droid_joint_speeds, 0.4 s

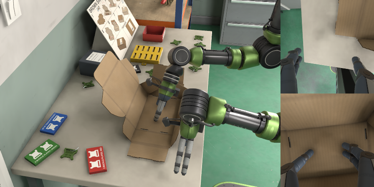R joints -21 -1 98 32 -72 102, 482 -20 20, 26 -3 -97, 0 -100 3, 74, tips 0 -45 145, 12 46 147, -12 47 145. L joints 9 -19 124 31 -103 88, 346 230 63, 7 18 -98, 2 -98 -18, 126, tips 0 75 146, 12 -74 147, -12 -74 147. Torso joints 686. Base. Camera 278 985 868, 21 -77 -60, -97 -26 -1

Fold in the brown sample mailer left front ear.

[0.00, 0.00, 0.00, 0.00, 0.00, 0.00, 0.39, 0.000, -0.003, 0.000, 0.000, 0.000, 0.000, 0.000, -0.003, 0.001, -0.04, 0.01, -0.04, -0.01, 0.05, 0.02, 0.00, 0.000, 0.000, 0.000, 0.000, 0.000, 0.000, 0.000, 0.000, 0.000, -0.001, 0.000, 0.000, 0.000]
